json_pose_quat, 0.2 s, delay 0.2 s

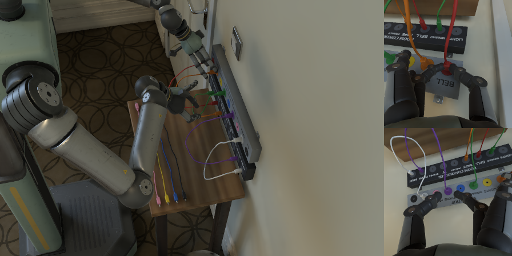R 540 -38 271, 71 1 -70, 11 99 13, 23, tips 0 -22 145, 23 100 132, 0 19 147, -23 100 132. L 654 218 230, 57 -22 -79, 15 97 -16, 6, tips 0 10 143, 23 -78 145, 0 -13 146, -23 -78 145. Base. Camera 241 -971 1551, 17 55 -82, 97 -24 4
{"right": {"position": [0.540, -0.038, 0.271], "rotation": [0.382, 0.075, 0.920, 0.038], "gripper": 0.023, "thumb": [0.000, -0.022, 0.145], "index": [0.023, 0.100, 0.132], "middle": [0.000, 0.019, 0.147], "ring": [-0.023, 0.100, 0.132]}, "left": {"position": [0.654, 0.218, 0.230], "rotation": [0.307, 0.048, 0.945, -0.103], "gripper": 0.006, "thumb": [0.000, 0.010, 0.143], "index": [0.023, -0.078, 0.145], "middle": [0.000, -0.013, 0.146], "ring": [-0.023, -0.078, 0.145]}, "base": [0.000, 0.000, 0.000]}

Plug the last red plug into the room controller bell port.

{"right": {"rotation": [0.382, 0.075, 0.920, 0.039], "index": [0.023, 0.103, 0.129], "ring": [-0.023, 0.103, 0.129]}, "left": {"position": [0.652, 0.217, 0.230], "gripper": 0.007, "thumb": [0.000, 0.011, 0.142], "index": [0.023, -0.078, 0.146], "middle": [0.000, -0.014, 0.147]}}
